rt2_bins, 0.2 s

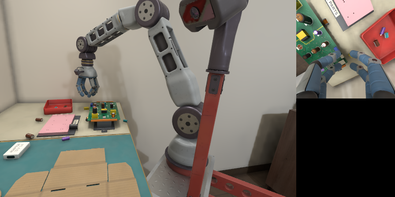R 884 -7 903, 0 1 -100, 97 23 0, 21, tips 19 -18 147, 18 18 147, -18 19 147, -18 -19 147. Base. Camera 224 591 1129, 43 -87 -26, -88 -46 8

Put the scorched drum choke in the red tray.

0 88 111 128 128 128 128 209 128 128 128 128 128 128 128 128 128 128 128 128 128 128 128
